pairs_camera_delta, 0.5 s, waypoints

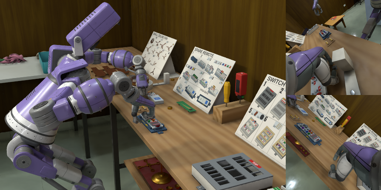R 3 113 1377, 3 94 33, 83 -21 51, 7, tips 18 31 107, 18 63 108, 6 43 74, -10 40 66. L -12 19 2014, 3 94 33, -19 -32 93, 11, tips 18 -29 107, 18 -65 108, 7 -43 74, -10 -40 65. Base. Camera 696, -3 -94 -34

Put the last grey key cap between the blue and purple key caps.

R: position x=+0 y=+0 z=+0 thumb thumb_x=+0 thumb_y=-1 thumb_z=+0 index index_x=+1 index_y=-1 index_z=+0 middle middle_x=+0 middle_y=+0 middle_z=-1 ring ring_x=+0 ring_y=+0 ring_z=+0 | L: position x=-1 y=+0 z=+0 grip=-10 thumb thumb_x=+0 thumb_y=-6 thumb_z=+0 index index_x=+1 index_y=+9 index_z=+0 middle middle_x=+0 middle_y=+0 middle_z=+0 ring ring_x=+0 ring_y=+0 ring_z=+0 | base forward=+0 left=+0 turn_left=+0.0
